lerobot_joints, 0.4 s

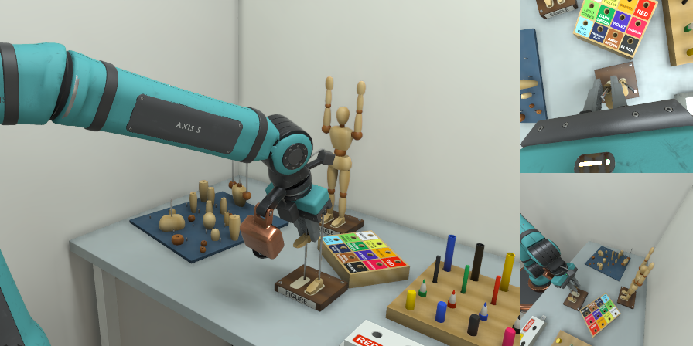R joints 15 -16 127 11 44 157, 553 -106 121, 44 1 -90, 3 -100 0, 17. Camera -200 -627 577, 71 61 -34, 66 -75 2
{"j1.pos": 15.4, "j2.pos": -16.2, "j3.pos": 126.9, "j4.pos": 10.8, "j5.pos": 44.4, "j6.pos": 157.0, "grip.pos": 15}

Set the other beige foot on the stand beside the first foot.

{"j1.pos": 15.4, "j2.pos": -13.6, "j3.pos": 132.6, "j4.pos": 12.7, "j5.pos": 36.4, "j6.pos": 154.5, "grip.pos": 0}
